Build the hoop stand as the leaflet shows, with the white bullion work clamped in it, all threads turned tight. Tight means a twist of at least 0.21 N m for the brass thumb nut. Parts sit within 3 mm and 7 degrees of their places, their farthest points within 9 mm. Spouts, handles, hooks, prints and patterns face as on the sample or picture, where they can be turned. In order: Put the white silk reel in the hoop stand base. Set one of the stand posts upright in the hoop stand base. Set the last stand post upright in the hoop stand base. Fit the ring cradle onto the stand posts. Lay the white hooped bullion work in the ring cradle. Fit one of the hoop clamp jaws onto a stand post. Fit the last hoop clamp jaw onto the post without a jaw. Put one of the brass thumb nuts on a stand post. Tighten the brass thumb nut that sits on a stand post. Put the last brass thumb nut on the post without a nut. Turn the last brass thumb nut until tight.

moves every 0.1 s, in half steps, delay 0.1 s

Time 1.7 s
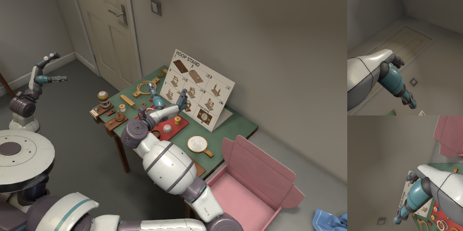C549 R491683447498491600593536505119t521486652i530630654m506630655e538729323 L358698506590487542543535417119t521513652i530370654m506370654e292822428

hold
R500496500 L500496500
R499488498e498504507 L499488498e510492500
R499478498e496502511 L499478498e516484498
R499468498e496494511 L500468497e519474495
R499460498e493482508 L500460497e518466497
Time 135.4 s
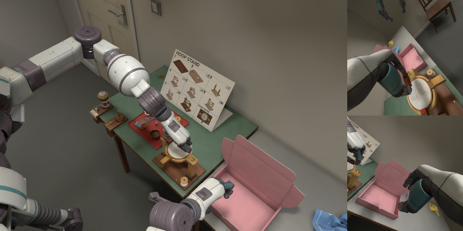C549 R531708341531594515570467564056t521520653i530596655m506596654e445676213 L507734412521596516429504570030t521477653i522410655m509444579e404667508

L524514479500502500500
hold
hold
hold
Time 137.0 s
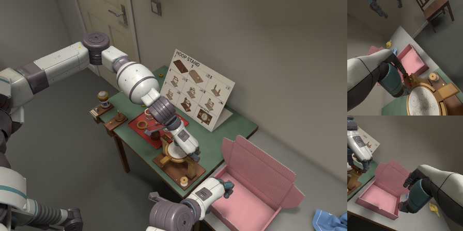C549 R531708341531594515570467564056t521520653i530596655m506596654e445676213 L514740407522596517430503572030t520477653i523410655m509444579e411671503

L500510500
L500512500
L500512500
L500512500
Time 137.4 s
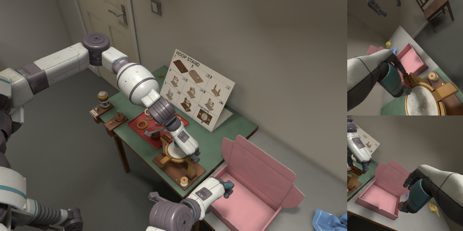C549 R531708341531594515570467564056t521520653i530596655m506596654e445676213 L514742407522596517430503572030t520477653i523410655m509444579e411672502

L500510500
L500510500
L500510500
L500510500
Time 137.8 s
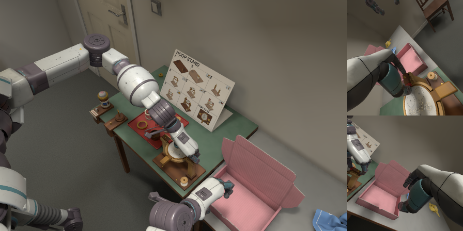C549 R531708341531594515570467564056t521520653i530596655m506596654e445676213 L514745407522596517430503572030t520477653i523410655m509444579e411674502

L500506500
hold
hold
Lt501489498
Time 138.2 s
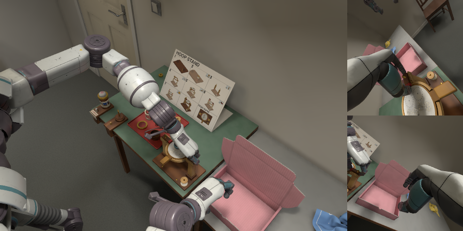C549 R531708341531594515570467564056t521520653i530596655m506596654e445676213 L514746407522596517430503572030t520477653i523410655m509444579e411675502

Lt501495499i501505499
Lt500500501i500499500
Lt500501500
hold
Lt500501500i500499500
Lt500501500i500498500
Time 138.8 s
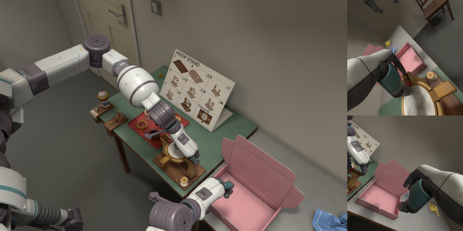C549 R531708341531594515570467564056t521520653i530596655m506596654e445676213 L514746407522596517430503572032t520479653i523409655m509444579e411675502

Lt500505500i499494500m500500501
Lt501505500i499493500m500501506
Lt501503500m500502509
Lm500502509
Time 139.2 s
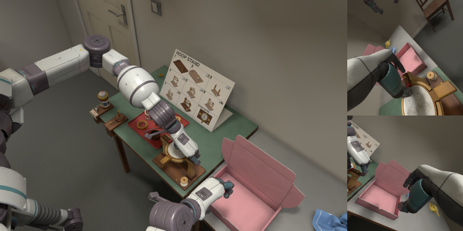C549 R531708341531594515570467564056t521520653i530596655m506596654e445676213 L514746407522596517430503572039t520484653i522402655m509445582e411675502

Lm500500507
Lm500500505
hold
Lm500500502
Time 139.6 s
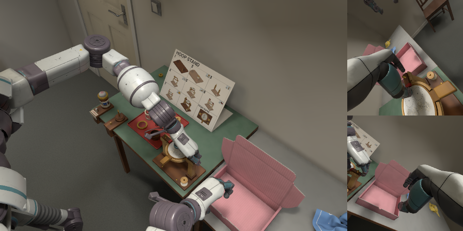C549 R531708341531594515570467564056t521520653i530596655m506596654e445676213 L514746407522596517430503572040t521484653i522401655m509446591e411675502

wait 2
L500474500e501480502
L500448500e502466503
L502432499e501458504
L499446498
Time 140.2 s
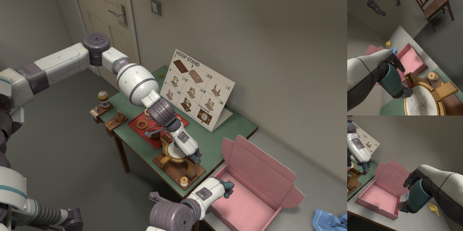C549 R531708341531594515570467564056t521520653i530596655m506596654e445676213 L515741407522596517430503572040t521484653i522401655m509446593e411671503

L502464499
L500486500
hold
hold
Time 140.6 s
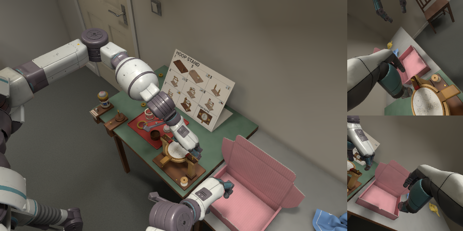C549 R531708341531594515570467564056t521520653i530596655m506596654e445676213 L514733407522596517430503572040t521484653i522401655m509446593e411667503

hold
Li500498500m500500501
Lt500507501i502490501m499499514
Lt500518501i505484501m498488538
Lt501524500i508478500m499453556
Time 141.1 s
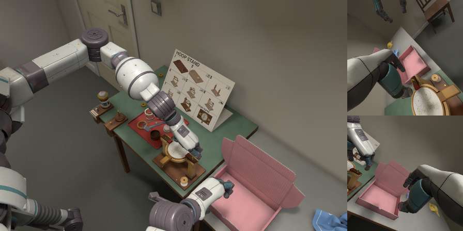C549 R531708341531594515570467564056t521520653i530596655m506596654e445676213 L514733407522596517430503572042t521485654i522398655m508446596e411667503

Lt501521498i508482499m501428546
Lt500514497i507489499m502437523
Li505493498m502469503
Lm501488499
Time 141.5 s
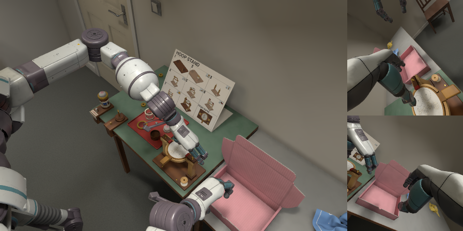C549 R531708341531594515570467564056t521520653i530596655m506596654e445676213 L514733407522596517430503572112t522511653i531374655m508381655e411667503

Lt500501500i501497499
hold
L499498506t500492501i500500499m500505500
L496490521500498500500t500488501i500506500m500509500
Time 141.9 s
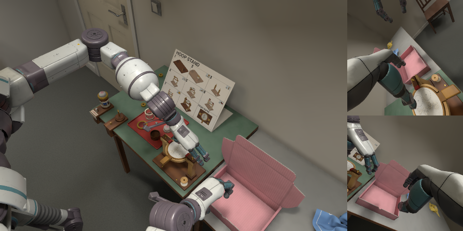C549 R531708341531594515570467564056t521520653i530596655m506596654e445676213 L514733407522596517430503572119t521514652i534372654m509370654e411667503

L492480539499496498500t500487501i500509500m500512500
L485476559496494498500t500489501i500508499m500512500
L480476576496490498500i500508499m500511500e440486540
L476474591495486496500i500509500m500511500e427486546
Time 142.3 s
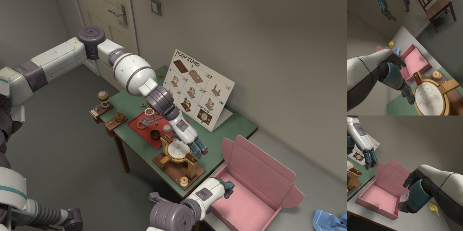C549 R531708341531594515570467564056t521520653i530596655m506596654e445676213 L512730416522596516428505570094t521498656i533383655m509384654e403665509

L476470601494482495500t500500498i500510500m500511500e418490547
L474476608492478493500t500496499i500510500m500511500e409500549
L472478609492478493500t500493500i500511500m500511500e408500545
L471476610493478490500t500490500i500511500m500511500e405500540
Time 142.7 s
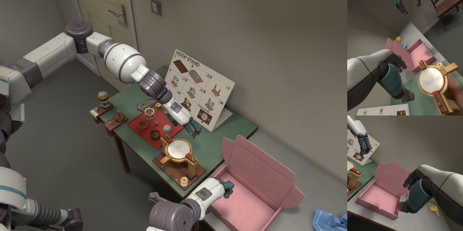C549 R531708341531594515570467564056t521520653i530596655m506596654e445676213 L508725433524596515421510561081t521496653i533394655m509396654e390664517

L471478610494478489500t500489500i500511500m500511500e401502535
L471482610494478489500t500490500i500511500m500505500e405504530
L472484609494478489500t500490500i500505500m500505500e408504525
L472486609496476488500t500490500i500504500m500503500e410504521
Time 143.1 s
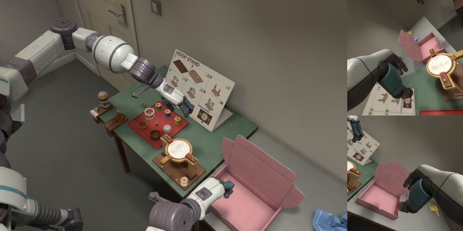C549 R531708341531594515570467564056t521520653i530596655m506596654e445676213 L502720458529595514413520546054t521483653i533409655m509408654e366665525

L474486611496476488500t500500499i500501500m500501500e412502517
L471490610497476490500t501492499i500507499m500506499e417504513
L472492612498478491500t500499500i500501500m500501500e424504510
L472492612500476490500t500496500e429502506
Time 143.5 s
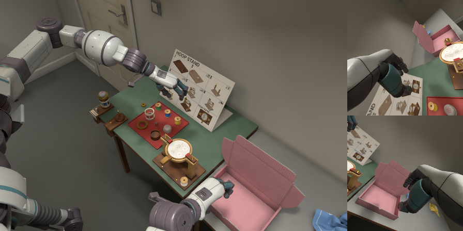C549 R531708341531594515570467564056t521520653i530596655m506596654e445676213 L497718478533593516409527532045t521478653i533412655m509411654e353665528

L472494612498476491500t500496500i500501500m500501500e437500503
L472498609500476493500t501487498i500506499m500505499e441500502
L472500609498476494500t500499500i500499500m500499500e447500500
L472502609498476497500
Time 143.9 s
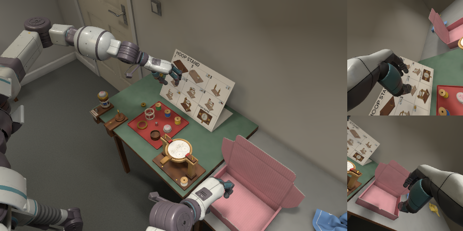C549 R531708341531594515570467564056t521520653i530596655m506596654e445676213 L491716503536591521407533515031t522468652i533416654m509415654e337666529

L474502611498474497500
L474510611497474500500
L474512611497474502500
L475512612495474504500
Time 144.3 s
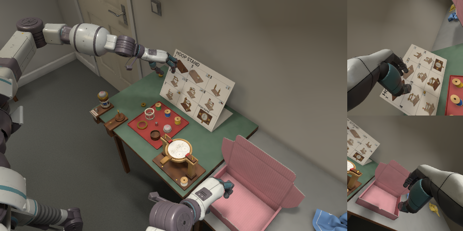C549 R531708341531594515570467564056t521520653i530596655m506596654e445676213 L487717522534591524406535500040t521472653i533412654m509412654e331666529

L475518609494474505500e490494500
L475524609492474506500
L477526608492474506500
L476534607490474507500
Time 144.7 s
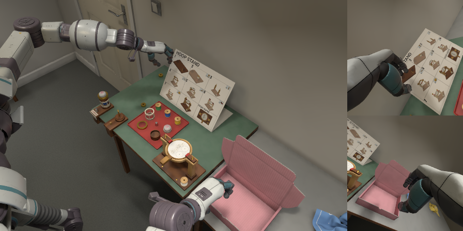C549 R531708341531594515570467564056t521520653i530596655m506596654e445676213 L481721548525594524407530479040t521472653i533412654m509412654e329665528

L477540605489474508500
L478548603487474510500
L481556597486474508500e531506501
L482566592486474508500
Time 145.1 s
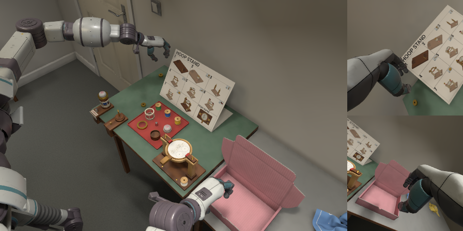C549 R531708341531594515570467564056t521520653i530596655m506596654e445676213 L476730568516597519411522461040t521472653i533412654m509412654e333667529

L483574586486474508500
L484586575484476509500
L487592565484476509500
L490600553485476507500e555528496
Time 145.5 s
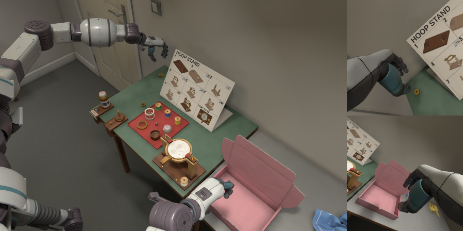C549 R531708341531594515570467564056t521520653i530596655m506596654e445676213 L473743583508599511417513446040t521472653i533412654m509412654e340670528

L492602539488478507500
L495598526491482504500
L499586516495488504500
L499572508497494502500
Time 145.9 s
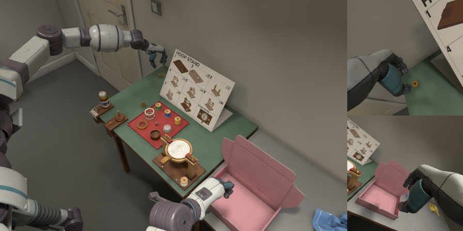C549 R531708341531594515570467564056t521520653i530596655m506596654e445676213 L471763592503600501426503433040t521472653i533412654m509412654e350676527

L500552503498496501500
L498526501
hold
hold
